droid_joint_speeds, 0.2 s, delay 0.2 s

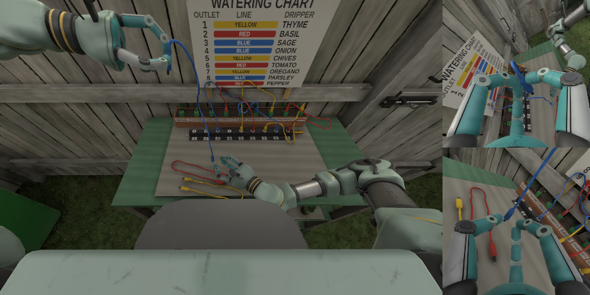R joints 55 39 -112 129 -24 -68 -157, 419 -7 112, 72 65 -22, 68 -74 4, 17, tips 0 -34 147, 8 3 147, -7 3 146. L joints 108 64 -85 117 -50 44 -138, 447 107 500, 21 -93 -29, -98 -21 -3, 7, tips 0 25 131, 5 1 132, -5 1 132. Torso joints 425. Base. Head 0 53. Camera 99 1 632, 60 0 -80, 0 -100 0

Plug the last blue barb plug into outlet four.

[0.05, -0.12, -0.03, -0.17, -0.01, 0.04, 0.09, 0.88, 0.000, 0.000, 0.000, 0.000, 0.000, 0.000, 0.000, 0.000, 0.000, 0.01, 0.00, 0.00, 0.02, -0.01, -0.01, 0.02, 0.88, 0.000, 0.000, 0.000, 0.000, 0.000, 0.000, 0.000, 0.000, 0.000, 0.002, 0.000, 0.000, 0.00, 0.00, 0.00]
